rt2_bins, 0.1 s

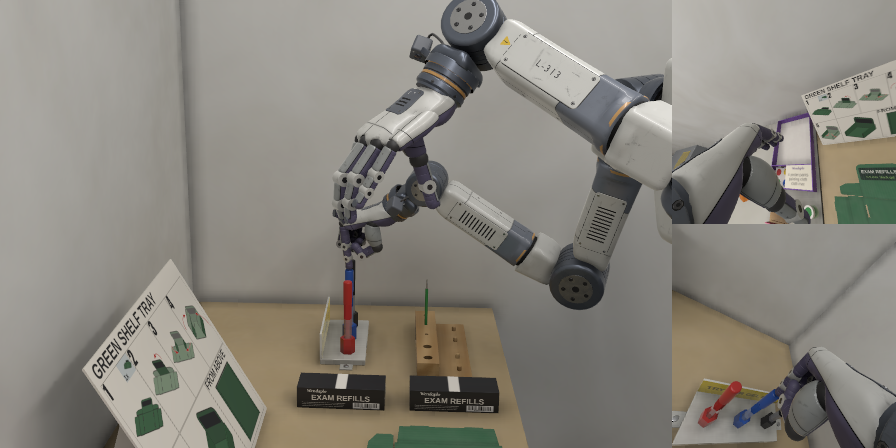R 398 -612 168, 15 -16 -98, 66 -72 22, 0, tips 21 44 81, 17 48 125, 6 43 74, -10 40 66, -22 39 60. L 625 -8 452, 0 0 -100, -100 0 0, 96, tips 15 12 123, 21 -106 124, 4 -106 125, -13 -107 122, -28 -104 102. Base. Camera 1090 915 718, -38 -88 -27, -92 40 0

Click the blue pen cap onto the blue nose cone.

0 128 128 131 128 128 128 255 128 128 128 127 129 128 128 128 128 128 128 128 128 128 128 128 128 128 128 128 128 0 128 128 128 128 128 128 128 128 128 128 128 128 128 128 128 128 128 128
